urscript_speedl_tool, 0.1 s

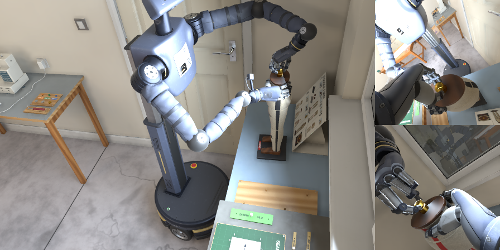R 293 996 1302, 48 20 86, 87 0 -49, 85, tips 15 -5 125, 21 94 126, 4 95 126, -13 99 122, -28 105 101. L 301 939 1324, 0 100 0, 100 0 -9, 20, tips 15 -30 124, 24 -65 125, 6 -66 124, -10 -40 64, -21 -39 58. Base. Camera 1477, -10 68 73, 99 15 0

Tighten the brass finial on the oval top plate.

speedl(in_tool([0.000, 0.000, 0.000, 0.00, 0.00, 0.00]), a=5) # right
rq_move(69) # right
set_thumb([0.000, 0.000, 0.000]) # right
set_index([0.000, 0.000, 0.000]) # right
set_middle([0.000, 0.000, 0.000]) # right
set_ring([0.000, 0.000, 0.000]) # right
set_little([0.000, 0.000, 0.000]) # right
speedl(in_tool([0.000, 0.000, 0.000, 0.00, 0.00, 0.00]), a=5) # left
rq_move(243) # left
set_thumb([0.000, 0.000, 0.000]) # left
set_index([0.000, 0.000, 0.000]) # left
set_middle([0.000, 0.000, 0.000]) # left
set_ring([0.000, -0.005, -0.018]) # left
set_little([0.000, 0.000, 0.000]) # left
set_base([0.000, 0.000, 0.00])
